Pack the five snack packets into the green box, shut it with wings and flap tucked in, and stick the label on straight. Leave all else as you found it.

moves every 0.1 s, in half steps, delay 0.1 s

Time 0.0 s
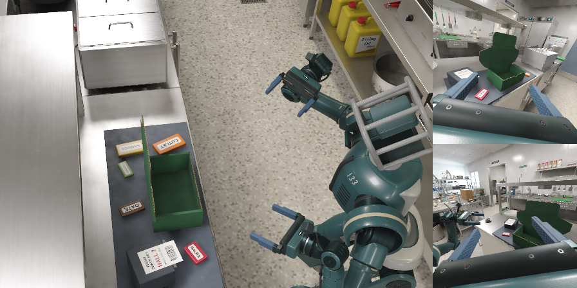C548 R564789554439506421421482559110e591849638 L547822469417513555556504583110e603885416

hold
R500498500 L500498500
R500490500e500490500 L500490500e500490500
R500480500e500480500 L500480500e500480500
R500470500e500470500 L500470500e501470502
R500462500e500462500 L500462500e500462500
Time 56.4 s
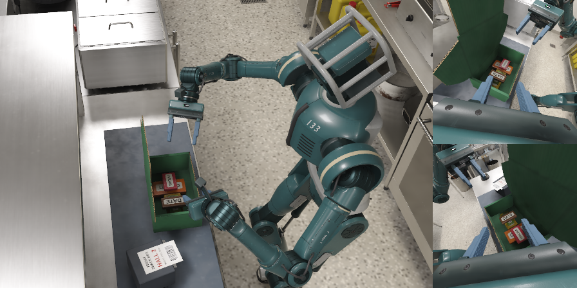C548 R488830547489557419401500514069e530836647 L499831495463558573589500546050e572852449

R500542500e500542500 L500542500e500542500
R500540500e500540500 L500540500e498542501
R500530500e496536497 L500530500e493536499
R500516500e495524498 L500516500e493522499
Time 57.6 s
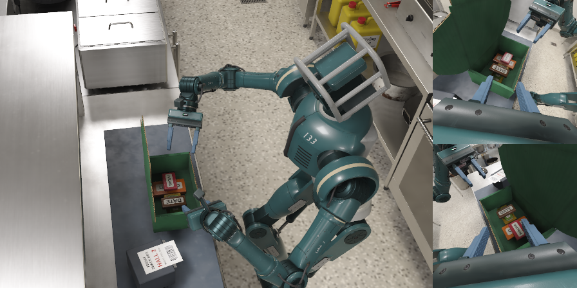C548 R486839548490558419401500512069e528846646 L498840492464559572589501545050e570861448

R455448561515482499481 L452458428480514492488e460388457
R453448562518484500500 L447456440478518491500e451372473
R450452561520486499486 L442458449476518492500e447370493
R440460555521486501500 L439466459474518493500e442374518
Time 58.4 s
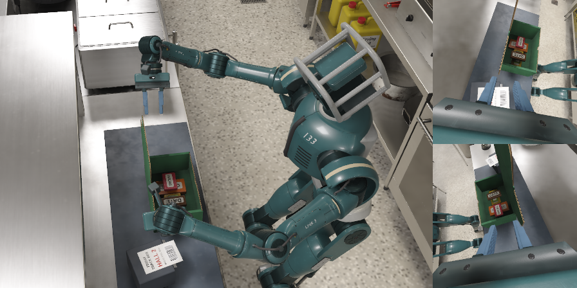C548 R462822572508578438401500488036e514820633 L476826471488582556598499522036e549815447

R462540483517488503500
R481532480510494502500 L497504504
hold
L499500503
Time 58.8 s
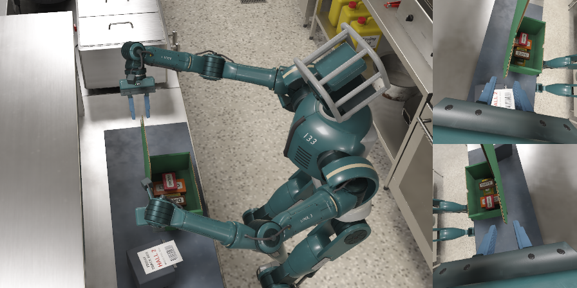C548 R453828570511585448402500479036e511814622 L473829473490585552598500519036e546813451

hold
hold
hold
R504522482501502502493 L497524515500500500494
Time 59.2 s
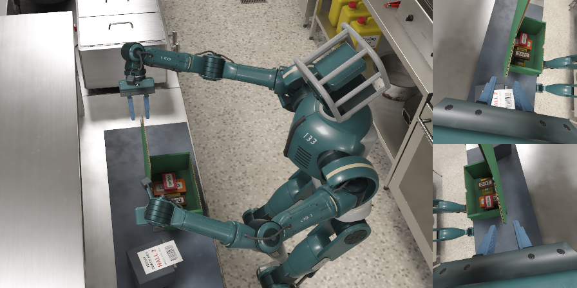C548 R453828570511585448402500480036e511814622 L472829474490585552598500519036e546813451

R508544467499504503486 L492548529500500500486
R507550465 L491554531
R505538475 L495540525
R503520485 L498522514
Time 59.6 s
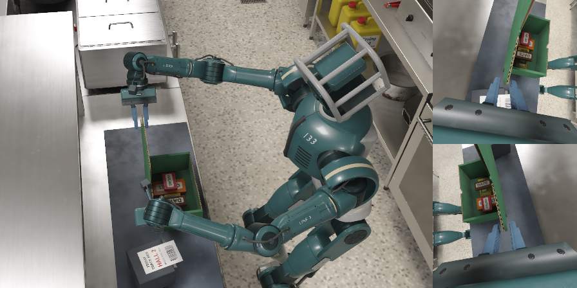C548 R454835565509585448402499482022e511820623 L471836478490585552598500519022e546818451

hold
hold
R500500500500500500478 L500500500500500500478
hold
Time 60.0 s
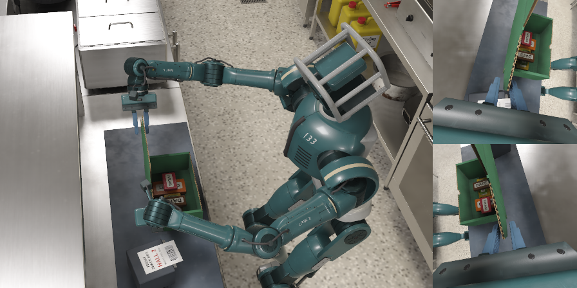C548 R454838563509585448402499482022e512822623 L471839480490585552598500519022e546820452

hold
hold
hold
hold
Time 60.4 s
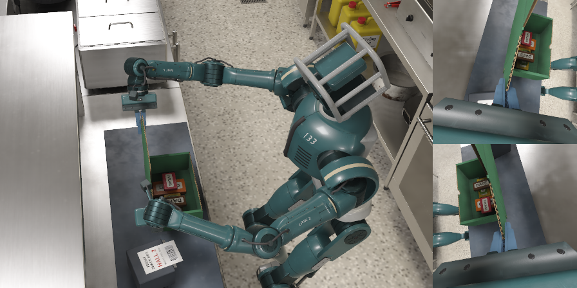C548 R455838563509585448402499482002e511822623 L471839480490585552598500519002e546820452

L502500499500498500500
R503500501501510502500 L504500500500490500500
R510500502501520502500 L510500502500480500500
R515500503500530500500 L516500505500472500500
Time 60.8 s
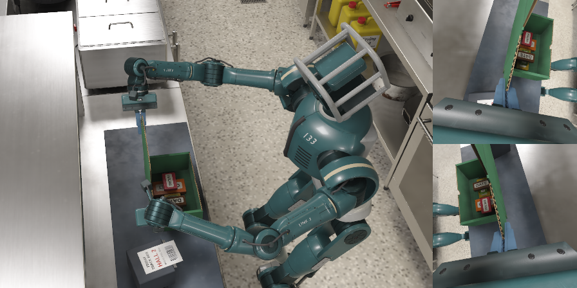C548 R455838563508585447401499484002e512822624 L471839480488585552598500522002e547821450

R519500502500534500500 L519500506502466499500
R521500501500538500500 L520500508501462497500
R521500498500538500500 L521500510501460497500
R521500496500538500500 L519500511501460497500
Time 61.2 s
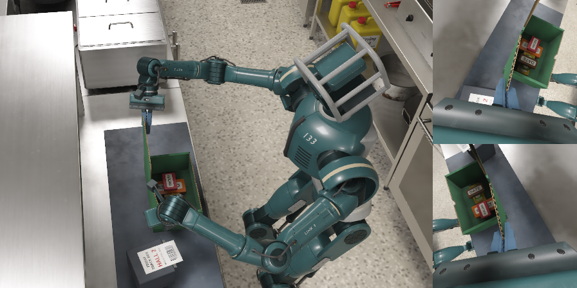C548 R458838564494584447400499508002e515827633 L475839481475585547589501545002e554827443

R521500496500538500500 L517500512501462497500
R520500495500538500500 L516500514501462497500
R521500492500538500500 L516502514499462498500
R520500490500536500500 L516502514500462500500
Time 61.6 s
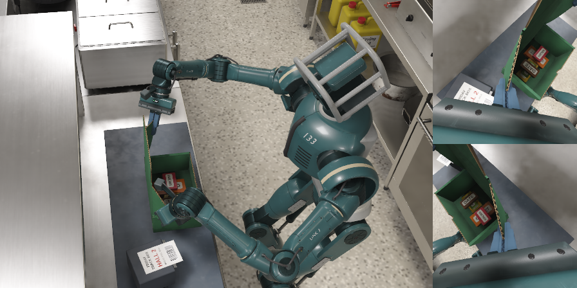C548 R462838563479584450407499536002e518830639 L478839484463584539573501568002e559830439

R519502488501536502500 L514502515499462498500
R518502486500538500500 L513502516501462497500
R518502486500538500500 L512502519502462499500
R517502485501536502500 L512504519500462500500e490508512
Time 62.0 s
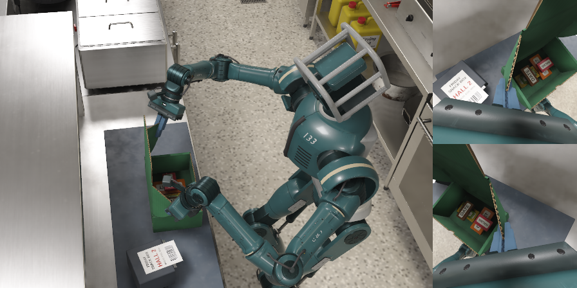C548 R466838561466584457421499561002e519830640 L481839487452584527551501586002e561831437

R517504485499536503500 L510504520501462502500
R516504483500536504500 L510504520501462502500
R517504480498536505500 L508506521502462504500
R515506481498534505500 L506506521500464504500
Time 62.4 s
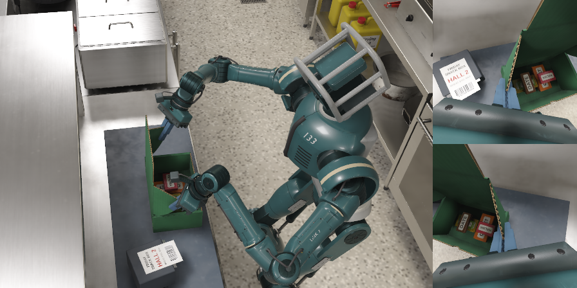C548 R470838558453582467441498581002e518830638 L483839491445582512525502597002e559833439

R514506479496534506500 L506508521501464506500
R514508479497534508500 L506508521502464508500
R513510478496532509500 L506510521503464510500
R514512479493530513500 L505512520503466514500e485496514
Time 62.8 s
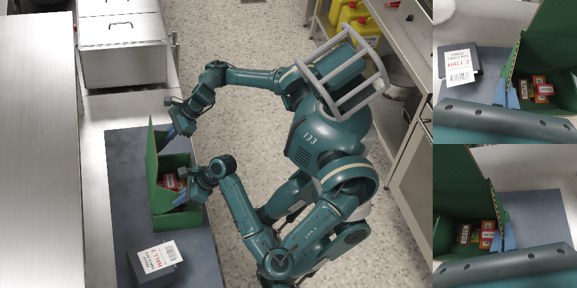C548 R473839555441578480465498594002e516831632 L485840496438579497497502600002e555834443

R515516481493528517500e492498479 L507516519502470517500e491482505
R517520485491520522500e496490497 L510520515499478525500e501484493
R517524489492510529500e501492511 L512526510498488530500e512492487
R518528495494502532500e506496521 L514528506494498532500e519500479
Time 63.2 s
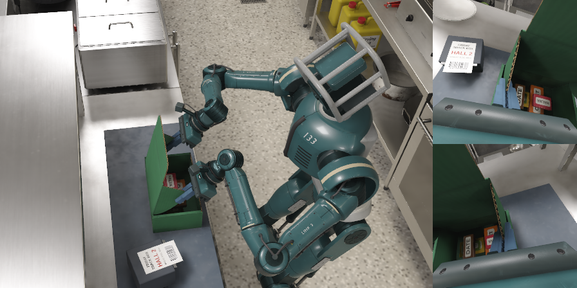C548 R476842552427568489487502599002e515831629 L487843499429568482474499597002e554832445

R515530499498496530500e508498525 L513528503493504530500e523510479
R513526500499492525500e508498525 L513526503492508524500e520506483
R510522502503490519500e505478522 L510520502491508518500e509460478
R507514501503492510500e500472513 L507514501e501446484
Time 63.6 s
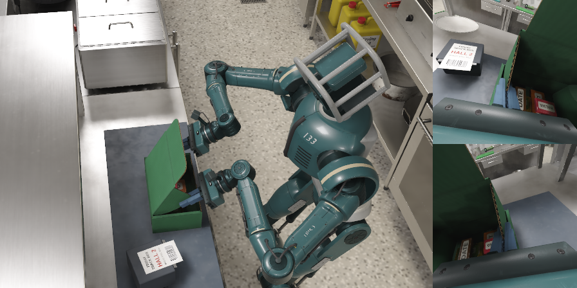C548 R478847552413547487486503599002e516831634 L489848500415548479475497597002e558833440

Re498482505 L503506501497504499500e499468494
R503506496 L501504502498502496500
hold
R503506496503498496516
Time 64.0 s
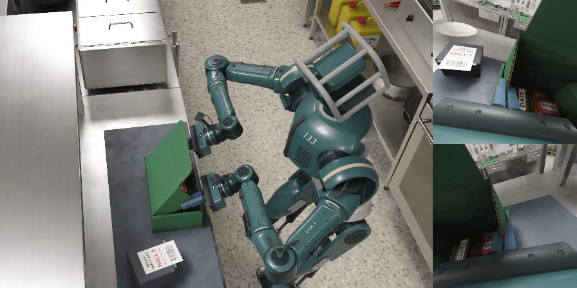C548 R479848553411542485484502599002e516827636 L490849500412543480477498597002e558827438

hold
hold
hold
R501498502
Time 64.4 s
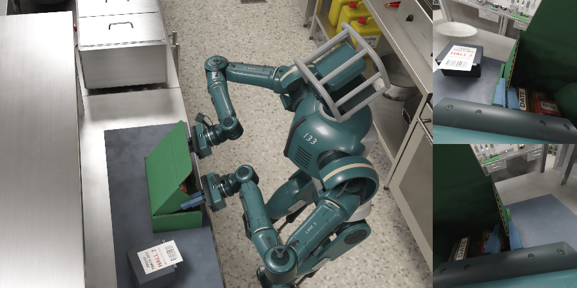C548 R479849552411543484483502599018e516828635 L490849500412543480477498597002e558827438

R525486505
R553470507502498499500e495478498
R563444509502492495500e495446507
R559422510502486490500e501432515
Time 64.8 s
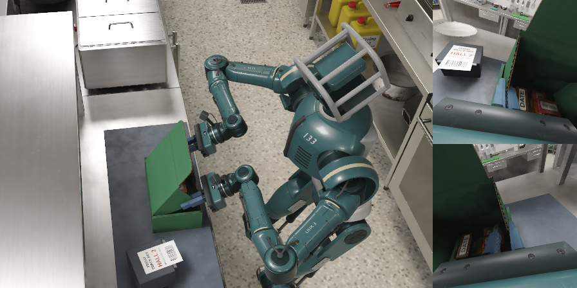C548 R485846553412544484483501598018e516826635 L490849500412543480477498597002e558827438

R545404513504480487500e509434531
R529398512505476484500e519438542
R515398508505472484500e524440544
R508400503506468486508
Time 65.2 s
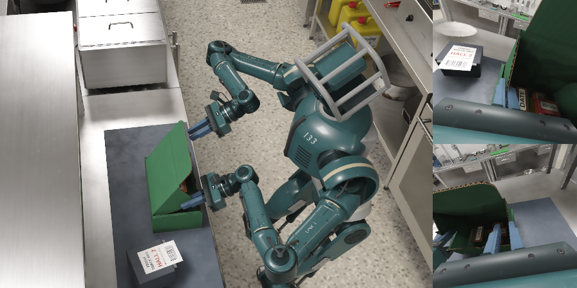C548 R494827555419552474470501595018e518812641 L490849500412543480477498597002e558826438

R504408494505464488500
R499424485504462491513
R494440479504462494500
R491450473503462496507
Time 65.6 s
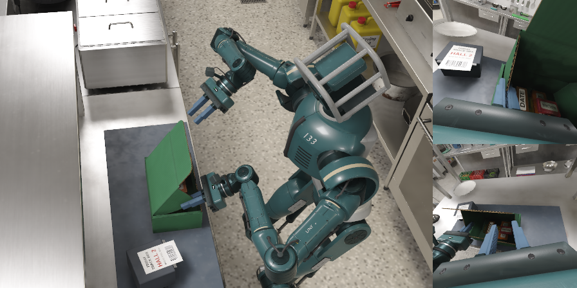C548 R496808554432560457447500585033e522804647 L490849500412543480477498597002e558826438

R489460470501462497500
R486468469500462500508
R483476471500460500500
R479482472500460500507
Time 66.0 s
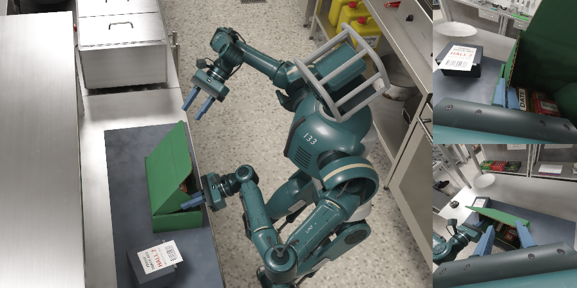C548 R494799548448562441426501567049e521803645 L490849500412543480477498597002e558826438

R477486476500462500500
R476492479500462500507
R471496483498462501500
R466500490498462501503
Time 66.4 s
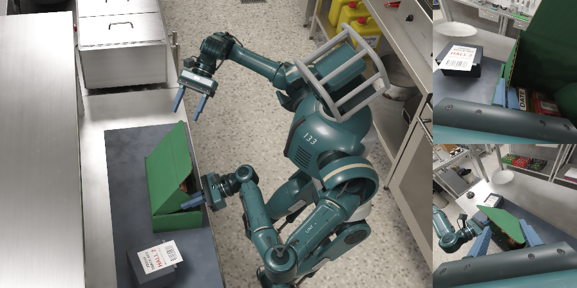C548 R489796543467563429410501543063e518806642 L490849500412543480477498597002e558826438

R460508500499462503500
R455516505501462502500
R450532507500462500500
R449548506502462499500
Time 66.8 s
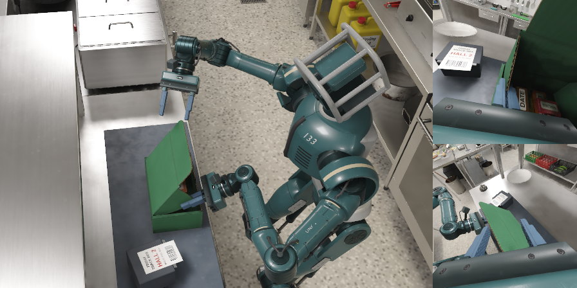C548 R481797542487562423401500516066e516810637 L490849500412543480477498597002e558826438

R458566497503472501500
R473572482504484503500
R487552484
R497520495503500501500
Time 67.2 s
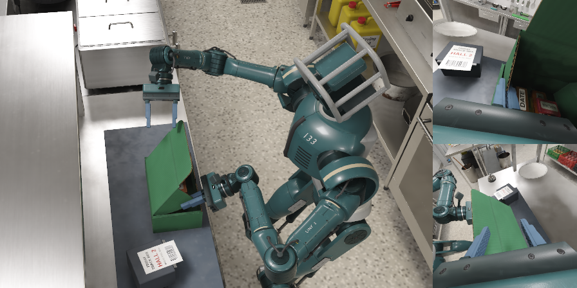C548 R472810541503564423400500496066e513816630 L490849500412543480477498597002e558826438

R500502500
hold
R500500500
R510502502
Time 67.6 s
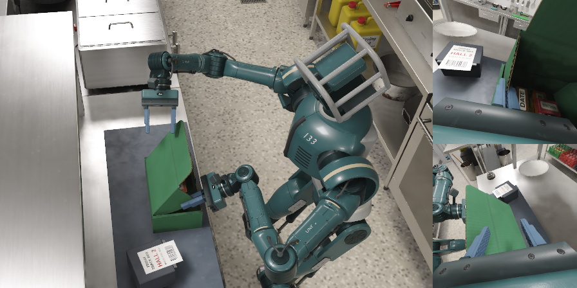C548 R472812540503564424400500495066e513817630 L490849500412543480477498597002e558826438

R521504503
R531514504
R534524505
R530536507
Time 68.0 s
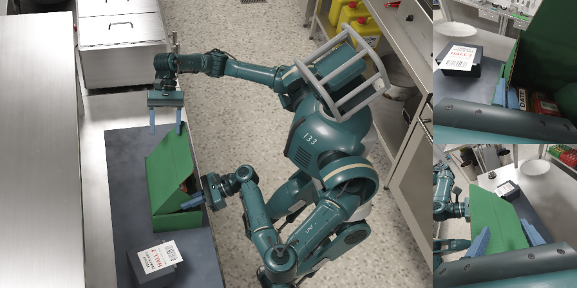C548 R476814541503564423400499496065e514818632 L490849500412543480477498597002e558826438

R527542504
R520550503502500499500
R512554501502500499493
R502556499
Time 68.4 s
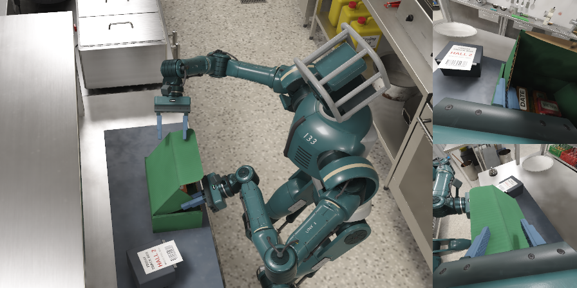C548 R481821542503564423400500497065e516823638 L490850500412542480477498597002e558826438

R492556497503500501488
R486550498503500501500
R481538498 L498500501499500498514
R487526497
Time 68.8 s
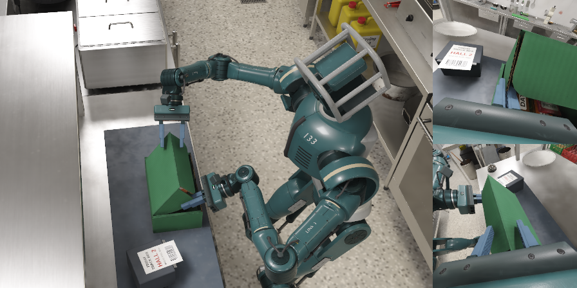C548 R480830541503564423400500496049e518828639 L490850500412543480477498597002e558826438

R493516499
hold
L503500501
R496506500 L526488503499502498500
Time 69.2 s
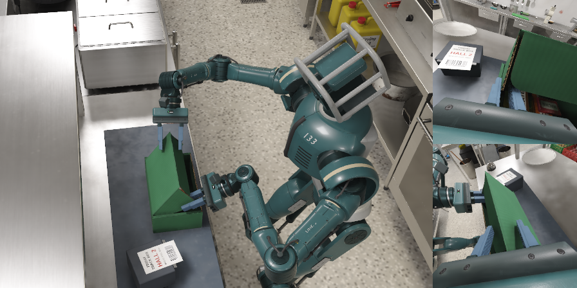C548 R479832541503564423400500496050e518829638 L490850500412544480477498597016e558826438

L552474505500504496500
L556472501501512488500
L545484495503520480500
R500510500499500507500 L530494489503528476500
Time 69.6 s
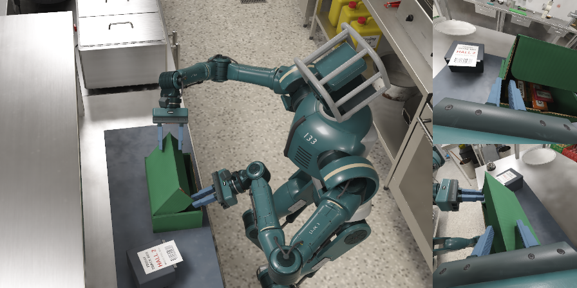C548 R479832541503564423400500496049e518829638 L500845500414549486484499599016e561824436

R507516501499500516500 L522496486502532477506
R513522503497500524500 L522486473499536480500
R518526504497500529497 L527474457499538485513
R518530504496502531509 L534462440500538491500
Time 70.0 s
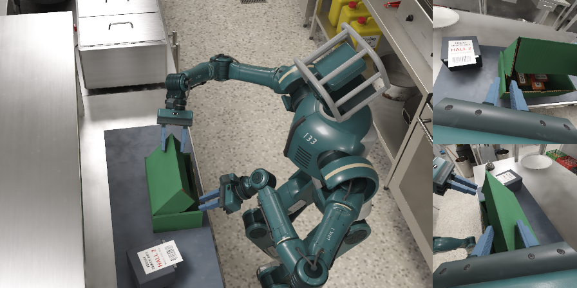C548 R481834541495562422401487496050e520831642 L505843496422562506507500600026e575819426

R518532504496500531500 L542458427499538494508
R515530503497500526500e524512530 L546458418499540498500
R510524502498500519500e518506522 L548464413501542502503
R504516500498500510500 L549480408501540502500
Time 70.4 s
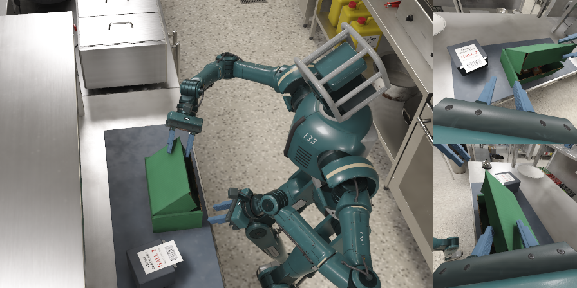C548 R485839542482557420406467497049e525834649 L514834480428564527535500594040e605814417

R500510500 L549498408501540502500
L541510414500536500500
L530514426499530498500
L518510455499520498500
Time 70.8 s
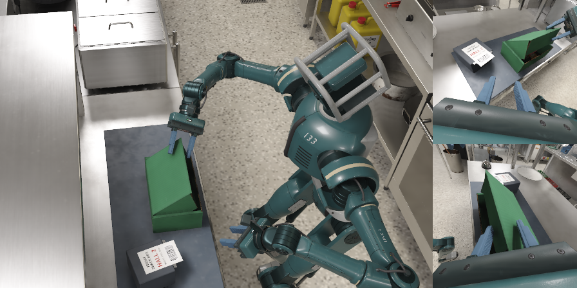C548 R486840542481555419407464497050e527835651 L524834461437564545558500582040e629813419

L507506483
hold
hold
L498500501
hold
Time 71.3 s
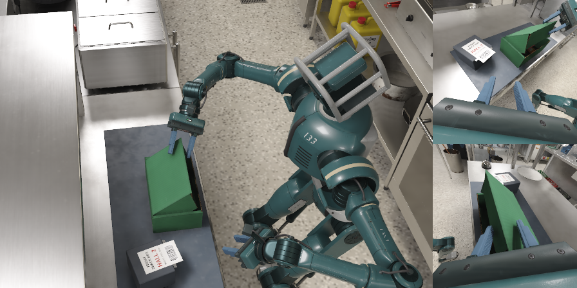C548 R486840542481555419407464497050e527835651 L526835457441564548563500578040e631812419

hold
L496500502
hold
hold
hold
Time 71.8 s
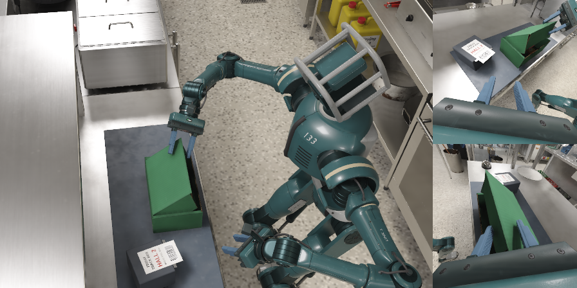C548 R486840542481555419407464497050e527835651 L525835457441564548563500578040e631813419

R500510500501500506500
R503516501499500512500
R505522502499500516500
R505526502498500519500
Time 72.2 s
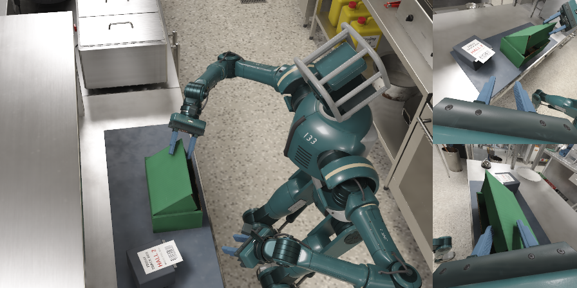C548 R486841542478554419409460498049e528835652 L525835457441564548563500578040e631813419

R505528502497502521500
R505528502497502521500
R503526501497500517500
R501522502498500514500
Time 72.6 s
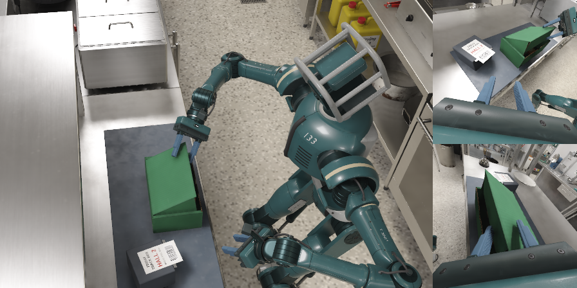C548 R488846543470548417416446499049e532838656 L525835457441564548563500578040e631813419

hold
R498508501502500499512
R501504502503500492500
R507502501503500485500
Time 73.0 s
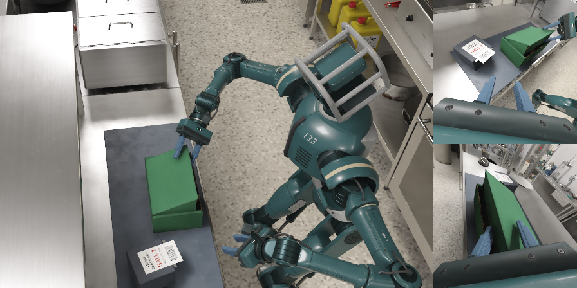C548 R489848543468545417419441499050e534840657 L525835457441564548563500578040e631813419

R513496503504500478500
R517494503506500472507
R521494503507500470500
R521490503505500470505
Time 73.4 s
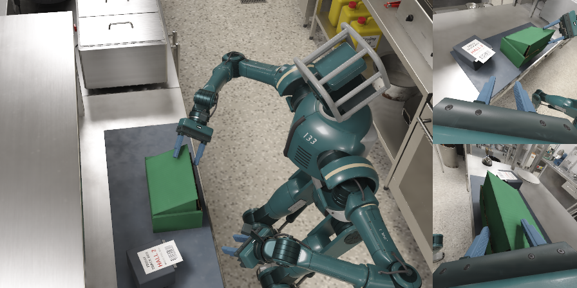C548 R492848543475552418411454498069e532838656 L525835457441564548563500578040e631813419

R521492501504500473500
R516494501503500480500
R514506502503500485500
R514516502504500489500
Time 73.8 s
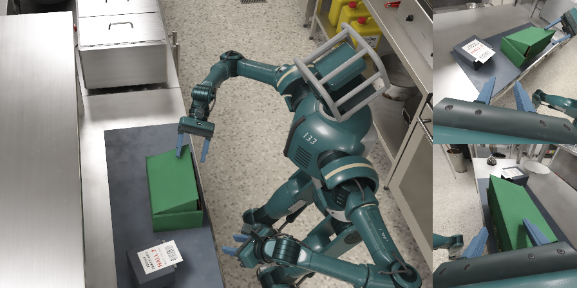C548 R495846544485558420405470497075e530836655 L525835457441564548563500578040e631812419

R514526502502500490500
R513532503502500490500
R510534502502500490500
R508534503502500490500
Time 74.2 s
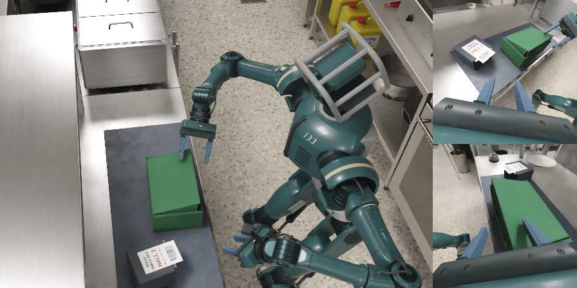C548 R498850544489560421403478497074e531837655 L525835457441564548563500578040e631813419

R505530502
R503522501503500496500
R502512499501500497500
R500502500
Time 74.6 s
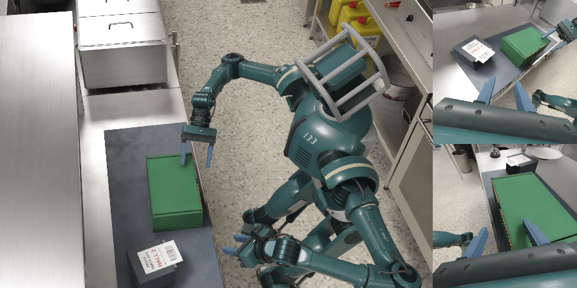C548 R499856544492561421402482496074e532839655 L525835457441564548563500578040e631813419

R500482500
R500466500
R500470500
hold
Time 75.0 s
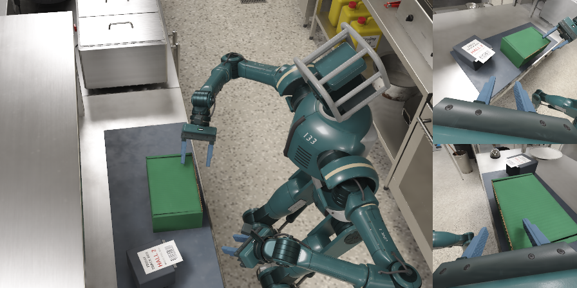C548 R499853544492561421402483496074e531838655 L525835457441564548563500578040e631813419

hold
hold
L487508505483502502500
L471516510468502503500
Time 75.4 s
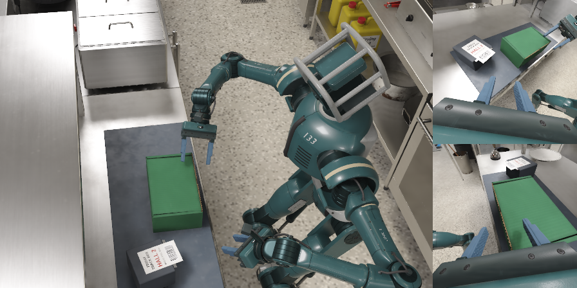C548 R499851544492561421402483496074e531838655 L525835457441564548563500578040e631813419

L462520513462502504500
L463520510462500506500
L463522512462500506500
L461522511460500505496
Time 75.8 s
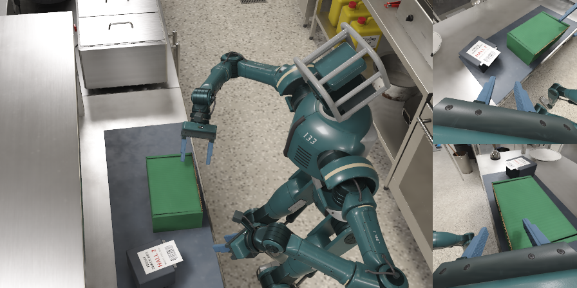C548 R499851544492561421402483496074e531838655 L518838459439573532564521574040e621813417

L459524512460500505500
Re499500498 L457524513462500504500e428500500
L460524514462500504500
L458520515460500505500
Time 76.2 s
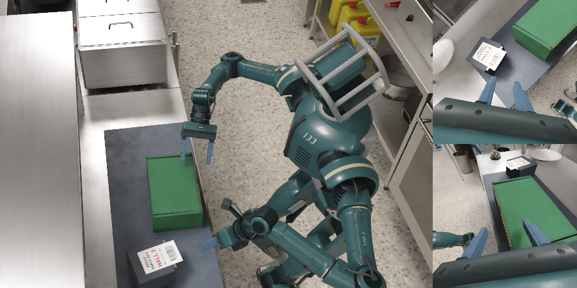C548 R499851544492561421402483496074e531838655 L510843462437577511563542565036e606815417

L463520515462500504500
L464518514462502504500
L466516513462502504500
L466516513462502504500
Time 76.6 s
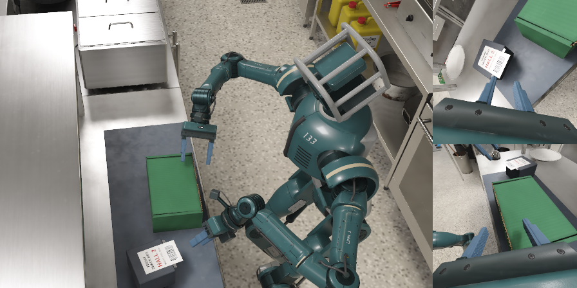C548 R499851544492561421402483496074e531838655 L501847465435575489562561550036e591815419

L463520507463502503500
L463524503468500503500
L476516501479500502500
hold
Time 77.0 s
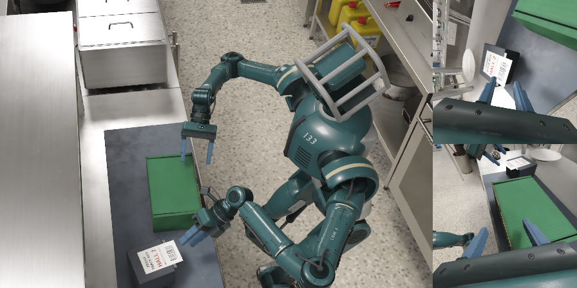C548 R499851544492561421402483496074e531838655 L494852467433568471561573531036e577817424

L500500500
hold
hold
hold
hold
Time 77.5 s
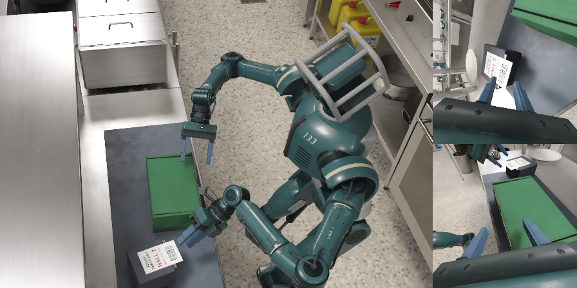C548 R499851544492561421402483496074e531838655 L493852467433567468561574529036e575817425

L502500499
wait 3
L484516495500500500497
L468530489500500500495
L464534487
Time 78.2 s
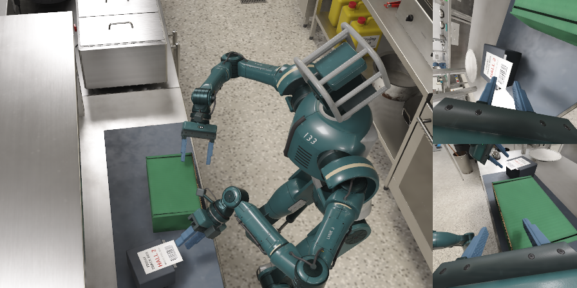C548 R499851544492561421402483496074e531838655 L491854466433567468561574529031e575818425

L472526489
L481506489
L487490493500500500489
L494478496
